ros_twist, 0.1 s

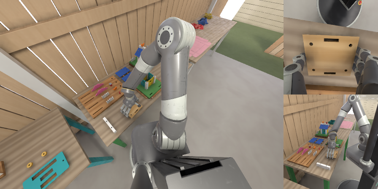R 382 162 30, -1 2 -100, -63 78 3, 147, tips 0 -87 176, 30 83 178, 0 84 178, -30 83 178. Base. Camera 9 143 813, 53 -11 -84, -20 -98 0

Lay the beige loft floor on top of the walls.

twist: {linear: {x: 0.028, y: -0.070, z: 0.127}, angular: {x: 0.00, y: -0.01, z: -0.04}}
gripper: {position: 0.132}
thumb: {thumb_x: 0.000, thumb_y: 0.000, thumb_z: 0.000}
index: {index_x: 0.000, index_y: 0.000, index_z: 0.000}
middle: {middle_x: 0.000, middle_y: 0.000, middle_z: 0.000}
ring: {ring_x: 0.000, ring_y: 0.000, ring_z: 0.000}
cmd_vel: {linear: {x: 0.000, y: 0.000}, angular: {z: 0.00}}
